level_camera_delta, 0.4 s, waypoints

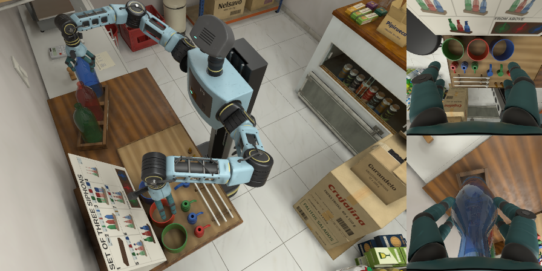R -505 923 954, 1 100 0, 100 -1 -1, 65, tips 20 -41 131, 19 40 131, -19 43 131, -19 -41 131. L -88 875 313, 0 100 0, -50 0 87, 112, tips 19 66 131, 19 -66 131, -19 -66 131, -19 66 131. Base. Camera 1165, 5 84 54, 100 -7 0

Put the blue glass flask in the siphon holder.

R501503500500500501485t499532493i502453484m502450484r502548484 L501500500500500500500 B500500500
